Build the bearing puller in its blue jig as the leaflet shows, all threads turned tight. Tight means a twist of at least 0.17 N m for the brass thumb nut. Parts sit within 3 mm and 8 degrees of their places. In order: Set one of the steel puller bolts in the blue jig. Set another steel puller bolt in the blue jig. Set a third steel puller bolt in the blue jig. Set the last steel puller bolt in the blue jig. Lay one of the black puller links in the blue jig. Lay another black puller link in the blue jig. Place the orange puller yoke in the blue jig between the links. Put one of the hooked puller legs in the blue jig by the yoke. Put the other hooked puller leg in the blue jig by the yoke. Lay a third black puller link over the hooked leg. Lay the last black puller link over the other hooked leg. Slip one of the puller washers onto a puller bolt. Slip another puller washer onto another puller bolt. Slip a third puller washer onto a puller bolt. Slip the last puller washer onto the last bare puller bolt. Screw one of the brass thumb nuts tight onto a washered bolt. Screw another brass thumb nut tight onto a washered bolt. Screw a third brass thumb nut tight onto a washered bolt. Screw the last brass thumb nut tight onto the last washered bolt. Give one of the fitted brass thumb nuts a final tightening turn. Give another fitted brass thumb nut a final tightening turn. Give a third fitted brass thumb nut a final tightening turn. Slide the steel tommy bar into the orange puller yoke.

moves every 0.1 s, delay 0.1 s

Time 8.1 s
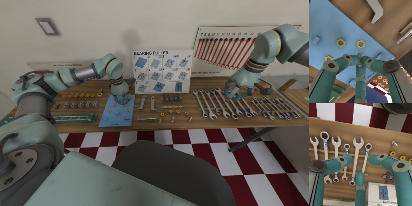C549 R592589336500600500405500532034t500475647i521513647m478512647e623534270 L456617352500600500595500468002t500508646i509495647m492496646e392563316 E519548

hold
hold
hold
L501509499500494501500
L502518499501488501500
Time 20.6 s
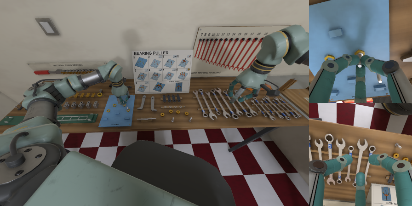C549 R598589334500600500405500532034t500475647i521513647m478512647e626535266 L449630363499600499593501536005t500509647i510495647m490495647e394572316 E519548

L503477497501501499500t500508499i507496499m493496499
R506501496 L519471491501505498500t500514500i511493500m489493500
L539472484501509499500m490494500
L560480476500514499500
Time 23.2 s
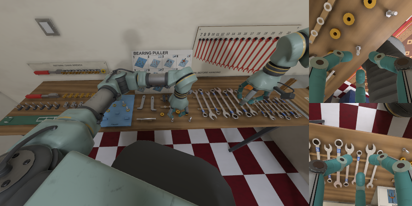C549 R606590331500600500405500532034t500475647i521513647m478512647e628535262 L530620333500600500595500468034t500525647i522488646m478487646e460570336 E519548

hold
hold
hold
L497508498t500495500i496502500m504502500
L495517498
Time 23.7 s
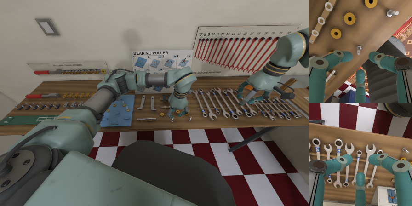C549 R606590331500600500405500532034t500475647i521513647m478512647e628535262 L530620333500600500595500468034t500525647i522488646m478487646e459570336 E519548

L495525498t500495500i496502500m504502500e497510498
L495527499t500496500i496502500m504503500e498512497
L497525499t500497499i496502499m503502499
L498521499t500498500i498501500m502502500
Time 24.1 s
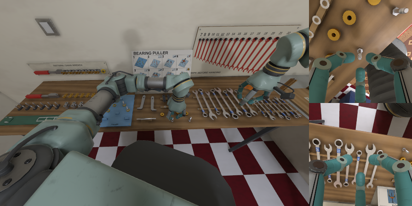C549 R606590331500600500405500532034t500475647i521513647m478512647e628535262 L529627333500600500595500468023t500519647i517490647m483490646e458573336 E519548

L498514499t500497499i497502499m503502499
Lt500500501i500500501m501500500
Lt500501500
hold
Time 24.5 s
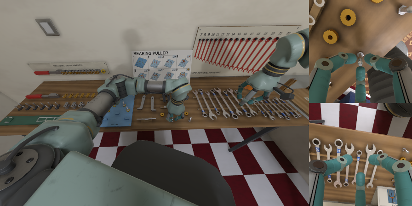C549 R606590331500600500405500532034t500475647i521513647m478512647e628535262 L528632333500600500595500468018t500517647i515491646m485491646e457576335 E519548

Lm499500501
hold
Lt500496500i495503499m502502500
Lm504503500
Lt500495500i495503500m505503500
Lt500495500i496502500m504502500
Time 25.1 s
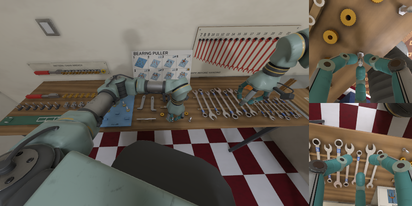C549 R606590331500600500405500532034t500475647i521513647m478512647e628535262 L528632333500600500595500468013t500515646i512493646m487493647e457576335 E519548

Lt500495500i496502500m505502500
Lt500495500i495503500m505502500
Lt500495500i495503500m505503500
Lt500499500i498501499m502501499
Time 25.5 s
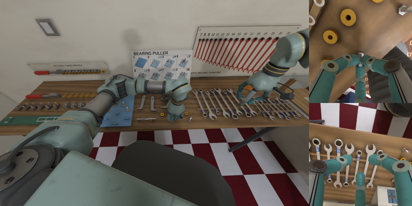C549 R606590331500600500405500532034t500475647i521513647m478512647e628535262 L528632333500600500595500468005t500510647i509495647m491494647e457576335 E519548

Lt500496497i494504495m506504495
Lt500493495i490506493m510506493
L499499498t500491495i489507493m511506493
L499491498i489506494
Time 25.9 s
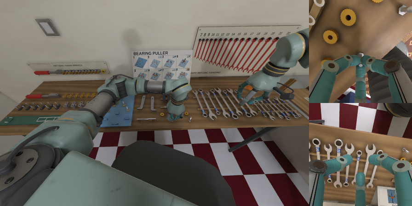C549 R606590331500600500405500532034t500475647i521513647m478512647e628535262 L528632333500600500595500468003t500510646i508496646m492495646e457576335 E519548

R496501498500499500500 L499479498t500492496
R485508499500494500500 L497461499
R471517500500487500500 L490449498
R452529502500479500500 L469452495
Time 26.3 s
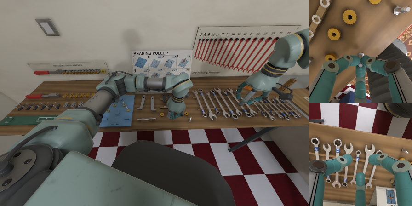C549 R604591331500600500404500530034t500475647i521513647m478512647e628535262 L528625333500600500595500468002t500509646i508495646m492495646e457573336 E519548

R437538503500472500500 L446465491e454481504
R426544503500467500500 L427479488e437494499
R421547503500465500500 L418488487
R421547503501464500500 L416492486
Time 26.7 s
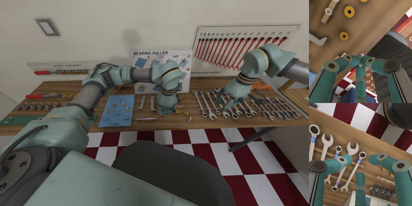C549 R586602333500600500400500500034t500475647i521513647m478512647e624540269 L512613331500600500595500468002t500509646i508495646m492495646e445564338 E519548

R424546502500465500500 L419493486
R434540501500470500500 L431495487
R447533501500476501500 L446496490
R466521500501485501500 L466498493
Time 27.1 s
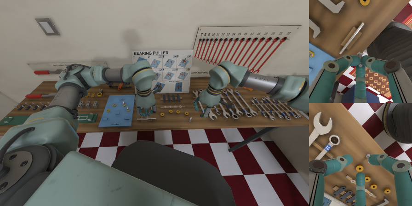C549 R564616334501600500406501465034t500475647i521513647m478512647e614548281 L489611327501600500595499468002t500509646i508495646m492495646e421563333 E519548

R483511499501492501500
hold
hold
hold
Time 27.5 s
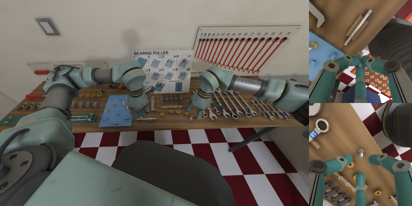C549 R557620334500600500410500456034t500475647i521513647m478512647e609551285 L482611326500600500595500468002t500509646i508495646m492495646e413562329 E519548

L500500498
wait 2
L501500498
R500500497 L502500497
hold
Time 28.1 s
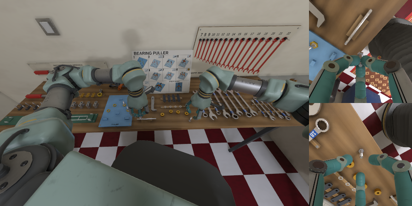C549 R557620334500600500410500456034t500475647i521513647m478512647e609551285 L482611326500600500595500468002t500509646i508495646m492495646e412562329 E519548

hold
hold
hold
R499509499t500505500i496497500m504498500
R497517499
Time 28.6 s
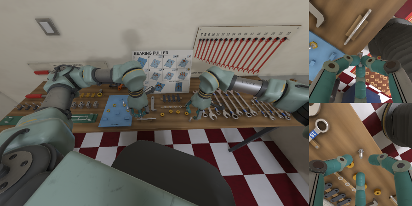C549 R557620334500600500410500456034t500475647i521513647m478512647e609551285 L483611326500600500595500468002t500509646i508495646m492495646e413562329 E519548

R497526499t500505500i496497500m504498500
R497528499t500501500i499499500m501499500
R498526499t500504498i495497498m505497498
R499521499500500500500t500502500i498499500m502499500
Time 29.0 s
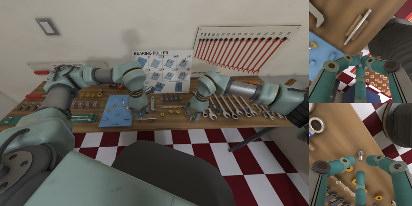C549 R556626334500600500410500456024t500480647i518510647m482510647e608555286 L483611326500600500595500468002t500509646i508495646m492495646e413562329 E519548

R500514498t500503499i496498499m503498499
Rt500505498i494497497m506497497 Li490507493m510506494
Rt500499501i500500501m500500501
Rt500498501i502501501
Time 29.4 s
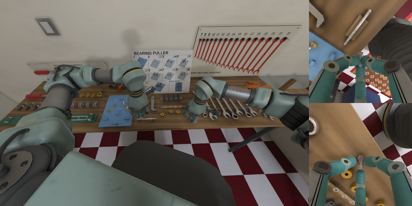C549 R556632334500600500410500456016t500484646i514508645m486508645e608559286 L483611326500600500595500468002t500509646i508495646m492495646e413562329 E519548

hold
hold
Rt500504500i497498500m504498500
Rt500505500i496498500m505497500
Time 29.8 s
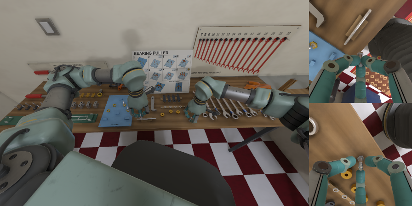C549 R556632334500600500410500456019t500482647i515509646m485509647e608559286 L483611326500600500595500468002t500509646i508496646m492495646e413562329 E519548

Rt500505500
Rt500505500i496498500m505497500
Rt500505500i496498500m505497500
Rt500505500i496498500m505497500
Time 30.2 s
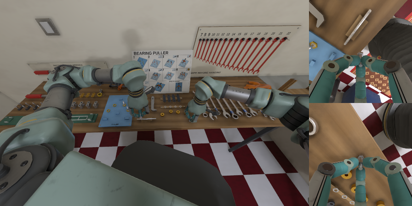C549 R556632334500600500410500456008t500488647i511506647m490506647e608559286 L483611326500600500595500468002t500509646i508496646m492495646e413562329 E519548

Rt500505500i496497500m505497499
Rt500502499i496498498m505497497
Rt500505496i492495495m509495494
Rt500508494i488493492m512493491
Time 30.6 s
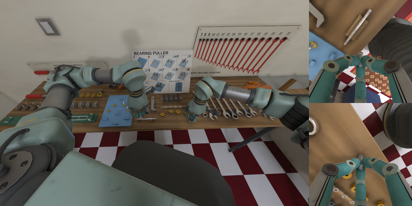C549 R556632334500600500410500456004t500490647i509505647m492505648e608559286 L483611326500600500595500468002t500509646i508496646m492495646e413562329 E519548

R500499498i489494493 L499500499
R500491498m511494494 L491500505
R499480498t500507497i492496495m509495495 L480500514
R498463498t500505498i494496496m507496496 L465500525
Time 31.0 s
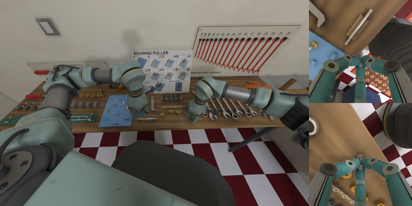C549 R556631334500600500410500456002t500491646i508505646m492504647e608559286 L481611327500600500595500468002t500509646i508496646m492495646e412562329 E519548

R493451497500498500500 L453500535
R473456495500494500500 L444500541
R450470491500488500500i493496496 L440500544
R431487489500484500500 L439500545
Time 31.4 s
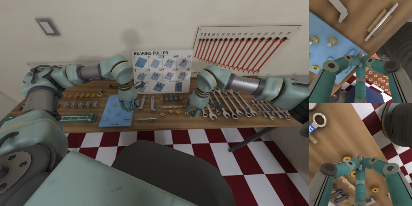C549 R552617334500600500412500453003t500490646i509505646m492504647e608550286 L467611338500600500595500468002t500509646i508496646m492495646e400559322 E519548

R422497487500482500500 L441500544
R421502487500482500500 L450500537
R424504487500483500500 L461499529
R435504488500485500500 L477499517
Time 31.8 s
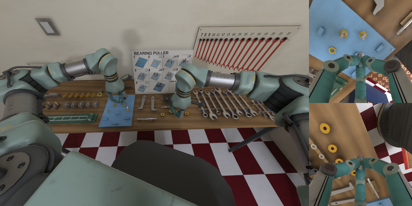C549 R529616330500600500422500437003t500490646i509505646m492504647e593548295 L450611351500600499595499468002t500509646i508496646m492495646e389556313 E519548

R449503490500488500500
R468502493500492501500
L500500499
hold
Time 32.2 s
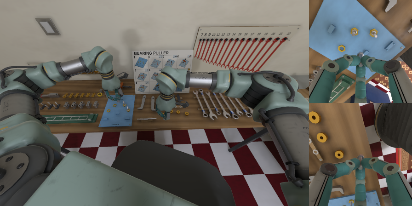C549 R514617328500600500431500428003t500490646i509505646m492504647e579549300 L445611355500600500595500468002t500509646i508496646m492495646e387556311 E519548

hold
hold
B500501501
B504506507
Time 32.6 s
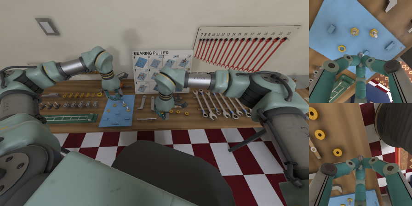C549 R513617328500600500431500427003t500490646i509505646m492504647e578549301 L445611355500600500595500468002t500509646i508496646m492495646e387556311 E519548

B511516519
B519528533
R496502502 B525539545
B530548554
